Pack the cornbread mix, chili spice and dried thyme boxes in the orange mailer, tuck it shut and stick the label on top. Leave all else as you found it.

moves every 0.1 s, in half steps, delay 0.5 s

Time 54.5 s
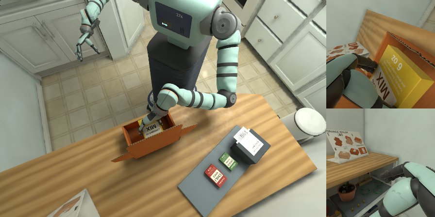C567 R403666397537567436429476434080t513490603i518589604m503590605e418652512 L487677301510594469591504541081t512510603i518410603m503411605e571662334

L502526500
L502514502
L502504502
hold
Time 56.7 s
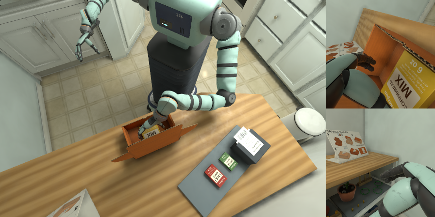C567 R403666397537567436429476434080t513490603i518589604m503590605e418652512 L487685300509594468592504540081t512520598i517398596m503403600e573666336

L592484527494534496500e603466540
L594484527494534496500e600464550
L596484524494534496500e595460559
L600486518494530496500e587462565
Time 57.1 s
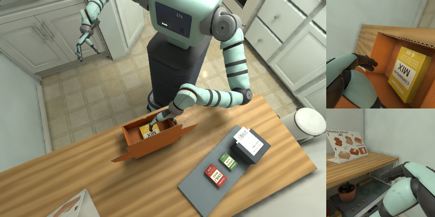C567 R403666397537567436429476434080t513490603i518589604m503590605e418652512 L503675304503593462598505519081t512518599i517402599m503403600e589661336

L603486510494524496500e576472570
L602492496492512497500
L599496478492498497500
L585502461492484497500
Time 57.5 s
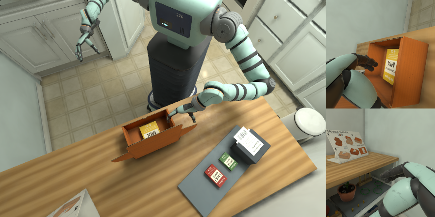C567 R403666397537567436429476434080t513490603i518589604m503590605e418652512 L523672309494590457600504493081t513519599i517402599m503402600e612654345

L566508451492472497500
L548510446494464498500
L536510447494462498500e494516502
L528512446494464498500
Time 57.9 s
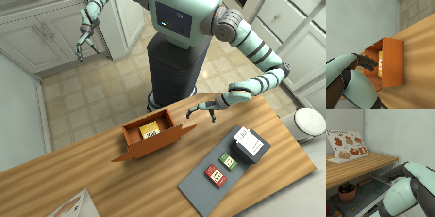C567 R403666397537567436429476434080t513490603i518589604m503590605e417652512 L545670310489588453598501479081t513519599i517402599m503402600e629648361

L524514444494464498500
L519514440494464498500
L515518437494464498500
L511520433494464498500
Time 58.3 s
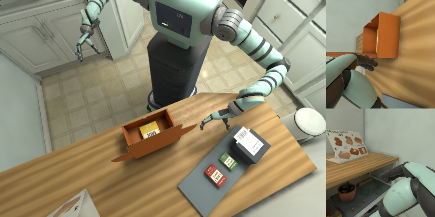C567 R403666397537567436429476434080t513490603i518589604m503590605e417652512 L558671299500585448600500500081t513519599i517403599m503402600e632650368

L506522427494464498500e453534462
L498526420494464496500e440540455
L489530415494464496500e428538450
L485530415494466496500
